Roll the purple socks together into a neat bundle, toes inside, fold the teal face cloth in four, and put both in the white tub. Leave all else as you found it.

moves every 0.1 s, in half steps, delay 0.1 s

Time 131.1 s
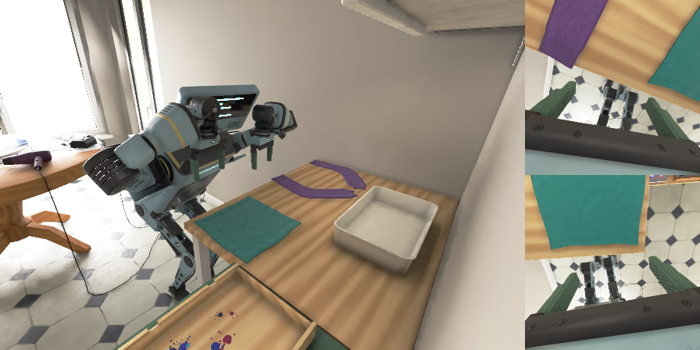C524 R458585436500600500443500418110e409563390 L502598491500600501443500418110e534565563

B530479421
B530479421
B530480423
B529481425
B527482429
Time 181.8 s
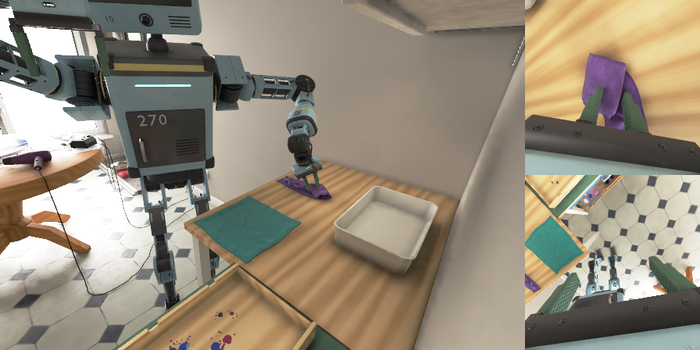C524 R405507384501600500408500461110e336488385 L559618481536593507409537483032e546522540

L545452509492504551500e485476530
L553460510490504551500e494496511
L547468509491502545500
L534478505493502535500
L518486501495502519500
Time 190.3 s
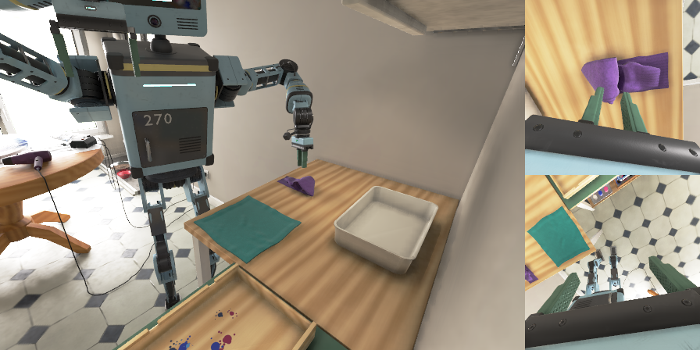C524 R420507389501600500415500448110e352488380 L548602498506599484465517592029e531508572

L502500444500510500500 B496502524
L504500444500510500500 B496501524
L502502444500508500500 B496501524
L502502444500508500500 B495502524
L502500444498510500500 B495502523
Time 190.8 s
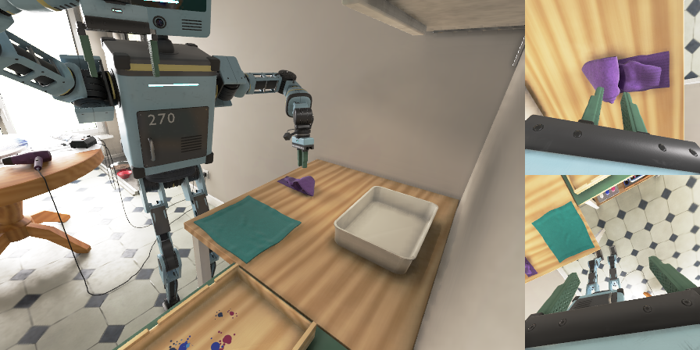C524 R430507393501600500420500440110e362488378 L548602498506599485465517592029e530520578

L502500448498510500500 B496501523
L502500450500508500500 B496501522
L502500448502508500500 B496502522
L501500452500508500500 B497502520
L503500456498508500500 B497501519
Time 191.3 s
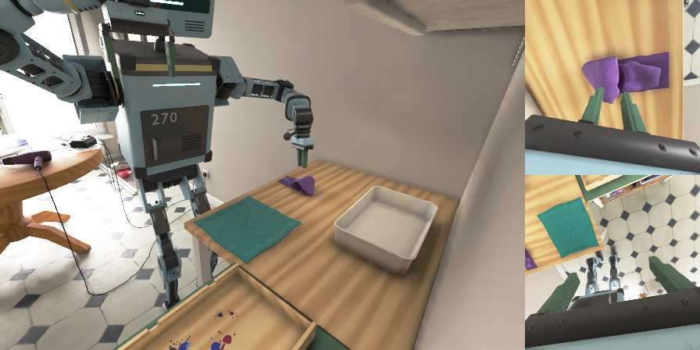C524 R438507397501600500425500433110e372488377 L548601498506599484465516592029e529531581

L502502458500506500500e518518464 B497501518
L500502460500506500500e515518468 B497501517
L501500464500506498500e512518472 B497501515
L502502472500506500500 B497501513
L502500474500504500500 B498501511
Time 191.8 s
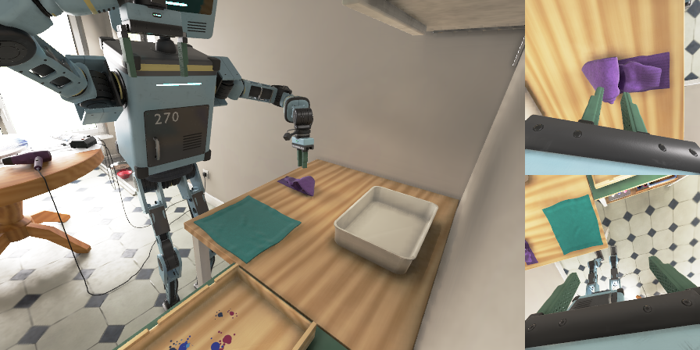C524 R444507402501600500430500428110e381488377 L548602498506599484465517592029e526537582

L501500478500504500500 B499501510
L501500482 B499500508
L500500486500502500500 B499500506
L499500492 B499500503
L501500496
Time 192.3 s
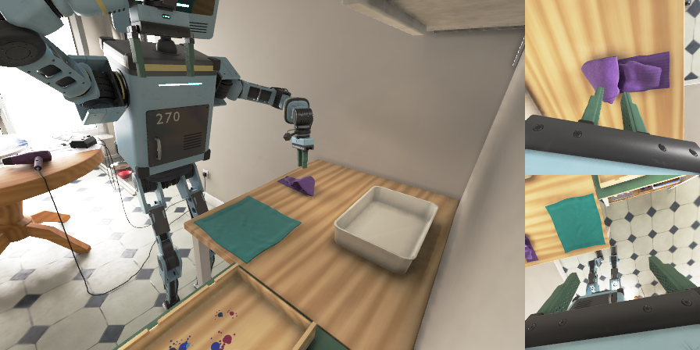C524 R447507403501600500432500426110e384488376 L548602498506599484465517592029e526539582

hold
hold
hold
hold
L509502495505484507503
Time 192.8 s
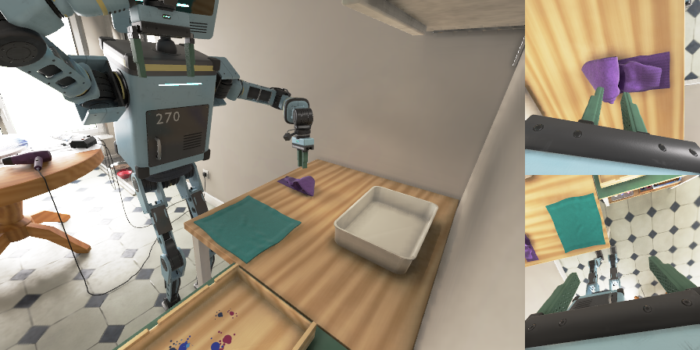C524 R447507403501600500433500426110e384488376 L548602498506599484465517592029e526540582

L518504489510468514507
L527506480513454518500
L534508479519444521504
L534508477523440520500
L532508478524442516500
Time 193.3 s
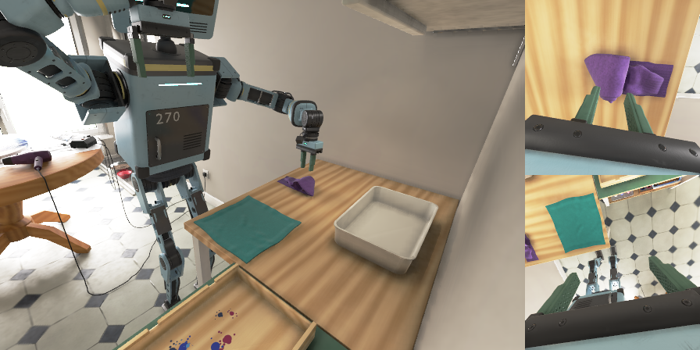C524 R447507404501600500433500426110e384488376 L554603494494600497432498573040e530545566

L527508482521452511500
L520506487515466508500
L509502493508482503500
L502500500504494501503
hold
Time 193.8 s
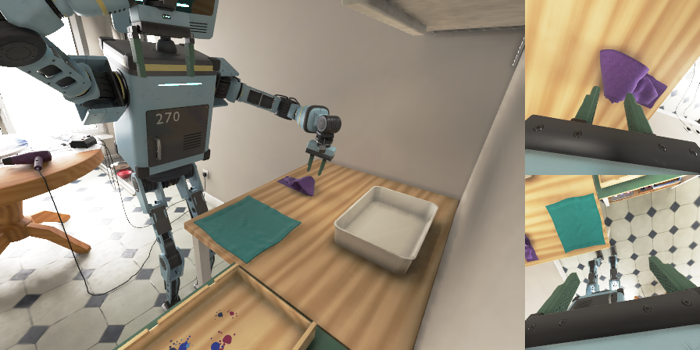C524 R447507403501600500433500426110e384488376 L559604490484598508413482546040e532547554

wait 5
L500500498
hold
hold
hold
L501534492503488509500
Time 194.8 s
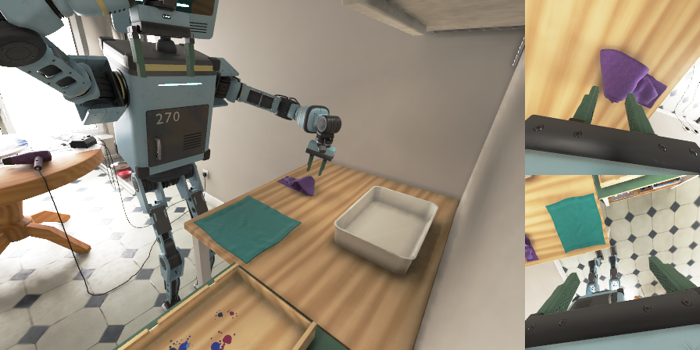C524 R447507404501600500433500426110e384488376 L560604490484598509413482546043e532547554

L500566484505474519500
L497582481509470522500
L494578483508474517500
L491564493504486511500
L490544500
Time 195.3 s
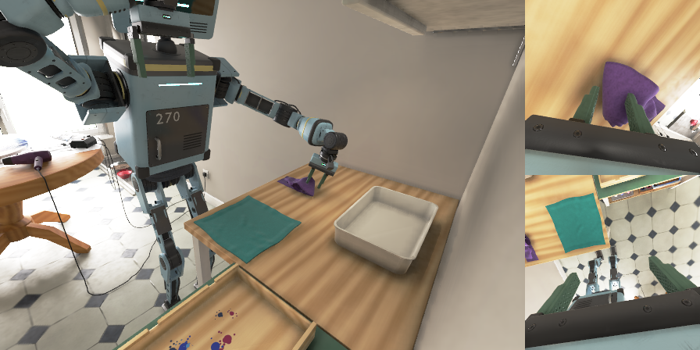C524 R447507403501600500433500426110e384488376 L559622486468594509410466526043e529556540

L494522501
hold
L496512501
hold
hold
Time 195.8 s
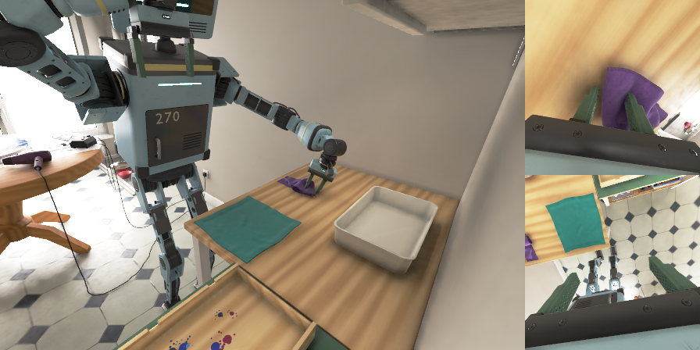C524 R447507404501600500433501426110e384488376 L558624486468594509409467526042e528556540

L496510501
L496508501502500502460
L494508499502500502460
L496508499500500502463e502496498
L498504500500500500500
hold
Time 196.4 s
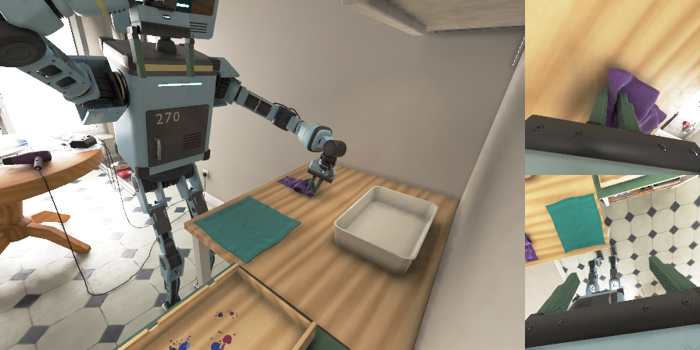C524 R447507403501600500433500426110e384488376 L557625485467594509410465525010e529556540

hold
L502504502
hold
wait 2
L499502504498502498500
L495482507489514494500
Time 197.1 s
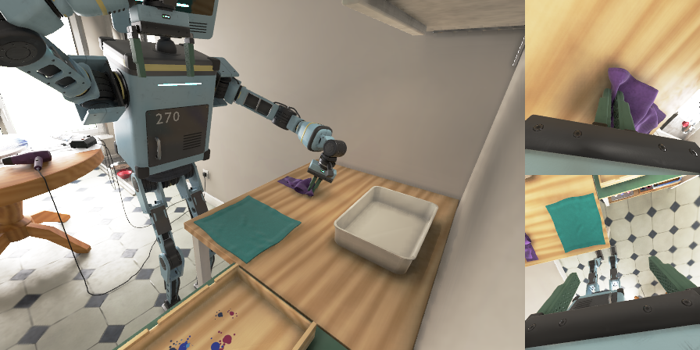C524 R447507404501600500433501426110e384488376 L557625485467594509410465525007e529556540

L490460515477528489500
L482446524468540483500
L473448530463546478500
L469458534461552474500
L466470535464554472500
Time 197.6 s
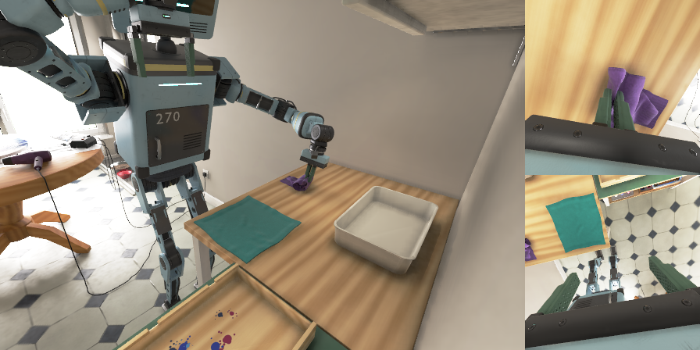C524 R447507404501600500433501426110e384488376 L552613492485598490422494563006e528550568

L464486535466554469500
L464500535469554467500
L466514535473552466500
L468526536477548464500
L473534528482538471500
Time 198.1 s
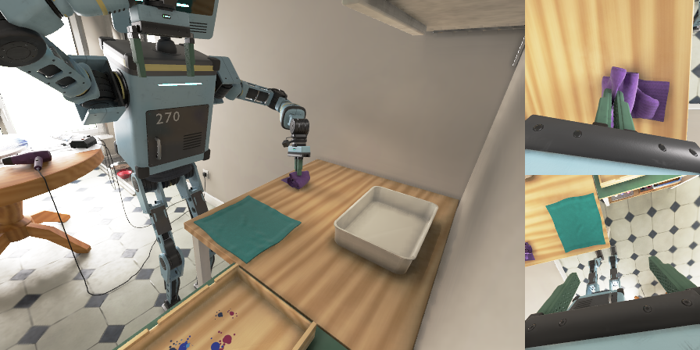C524 R447507404501600500433501426110e384488376 L544614501503595468459531586006e521541589

L481534521487526478518
L490520513494512489500
L497500506498504498516
L501472508510498503500
L500450514523492510506
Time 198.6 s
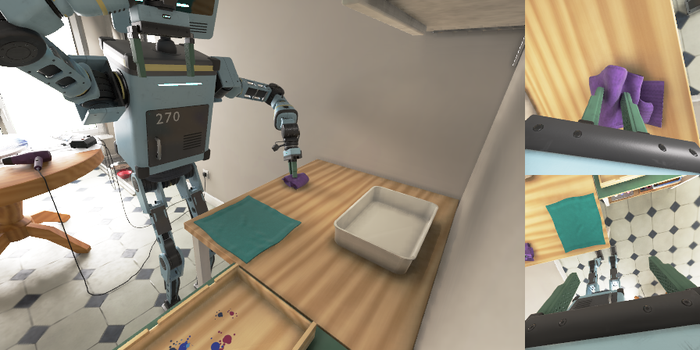C524 R447507404501600500433500426110e384488376 L541618506510591460478541588029e517536596

L512450502534476519500
L525464480540460528506
L533474467546450529500e551560392
L532478462548448528504
L525480467543456521500
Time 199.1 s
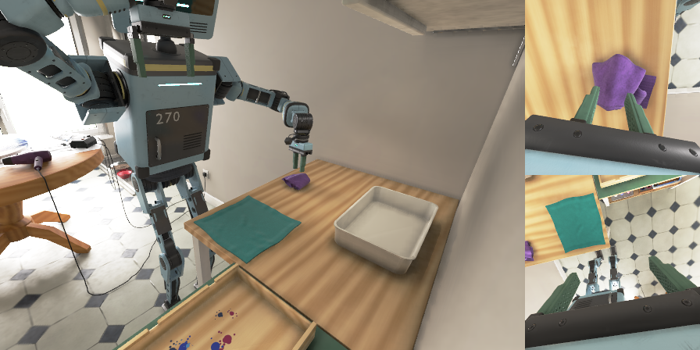C524 R447507403500600500433500426110e384488376 L547606501494600499443498582045e527545576

L518484474534466513500
L510490485521480505500
hold
hold
hold
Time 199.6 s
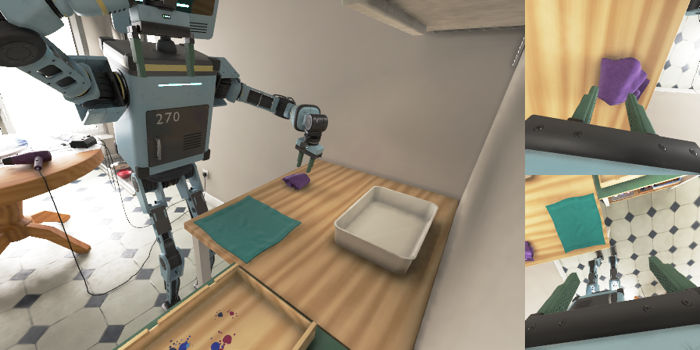C524 R447507404501600500433500426110e384488376 L549604498487598514432481570045e530548563

hold
hold
L504534501507498509500
L506566503516498517500
L504582503519498519500
L503576505516498515500
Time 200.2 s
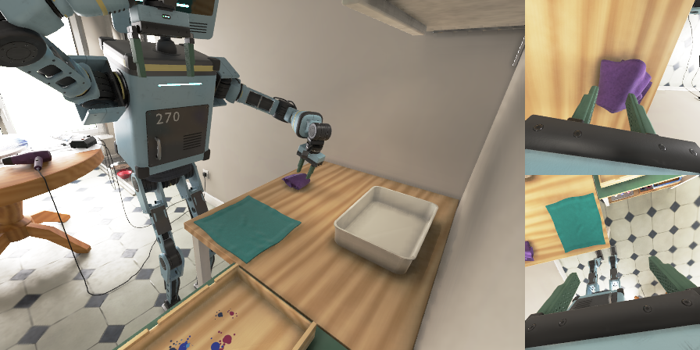C524 R447507404501600500433500426110e384488376 L550615498477595523433468567045e529553555

L497562508509498507500
L493542509504500503500
L493522507
hold
hold
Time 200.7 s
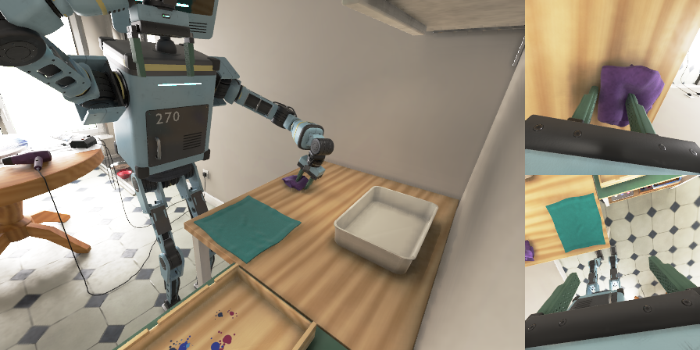C524 R447507404501600500433501426110e384488376 L549624499474593526434463566045e528557552

hold
L495510503502500500460
L496510501502500500460
L496508501500500502461
hold
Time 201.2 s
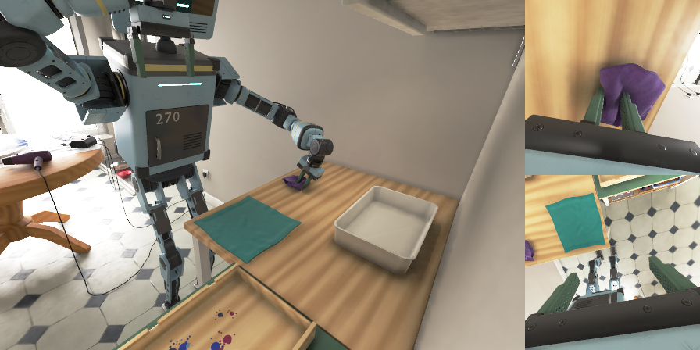C524 R447507404501600500433500426110e384488376 L549624499474593527434462565019e528557552

L500508502500500500500
hold
hold
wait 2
L500506500496502497500
L497484508487506492500
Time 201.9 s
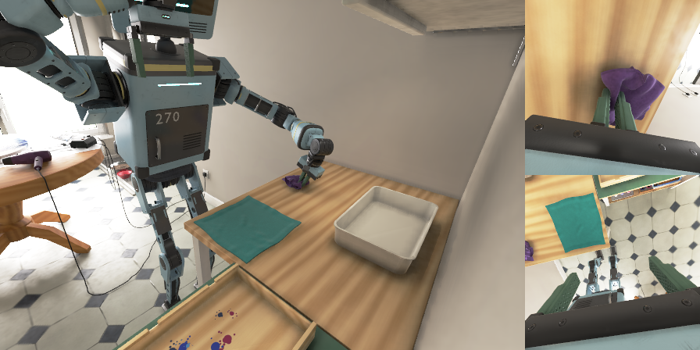C524 R447507404501600500433501426110e384488376 L549624499473592527435462565010e528557552

L491458517476510486500
L482446528465514481500
L474444537459516478500
L467456544456520473500
L464474549452524469500
